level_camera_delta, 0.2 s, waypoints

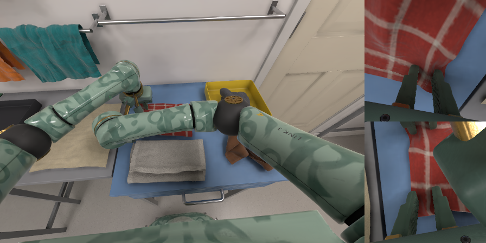R -180 464 291, -5 83 55, 100 1 9, 21. L -173 465 403, -2 97 24, -100 0 -9, 20. Base. Head -5 55. Camera 1282, 0 82 57, 100 0 0

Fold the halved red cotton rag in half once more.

R498501500499500500508 L497502500500500500508 B500500500
